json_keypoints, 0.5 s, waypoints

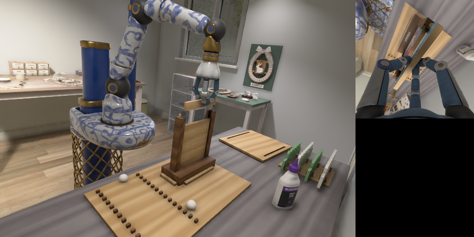R 470 121 1106, 0 0 -100, 100 1 0, 8, tips 0 -17 146, 7 7 143, -7 7 144. Base. Camera 908 -501 1277, -64 71 -31, 71 69 11
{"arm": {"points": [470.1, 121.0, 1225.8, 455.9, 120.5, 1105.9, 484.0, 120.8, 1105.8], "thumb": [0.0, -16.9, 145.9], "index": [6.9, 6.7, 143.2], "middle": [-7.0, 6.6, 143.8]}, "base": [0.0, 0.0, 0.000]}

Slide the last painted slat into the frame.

{"arm": {"points": [468.2, 110.4, 1202.5, 458.0, 110.0, 1082.5, 478.0, 110.2, 1082.5], "thumb": [0.0, -8.1, 141.9], "index": [2.9, 0.7, 140.2], "middle": [-1.4, 0.5, 139.7]}, "base": [0.1, -0.1, 0.000]}
